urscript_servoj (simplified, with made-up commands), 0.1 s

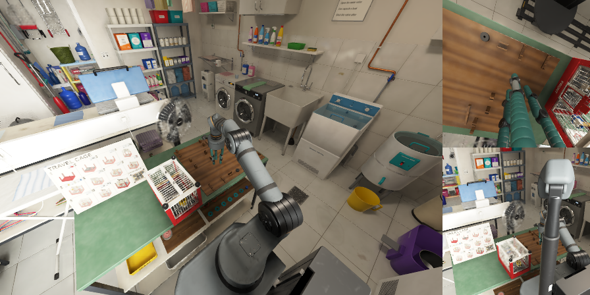R joints 91 -77 65 44 -24 85 78, 550 -278 138, 0 0 -100, -89 45 0, 35. Torso joints 846. Base. Camera 6 117 848, 59 -47 -66, -62 -78 0
servoj([1.5845, -1.3439, 1.1264, 0.7698, -0.4271, 1.4767, 1.3680])
rq_move(184)
set_torso([0.846])
set_base([0.000, 0.000, 0.0000])

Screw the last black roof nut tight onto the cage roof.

servoj([1.6652, -1.3372, 1.1671, 0.7879, -0.3993, 1.4026, 1.0637])
set_torso([0.847])
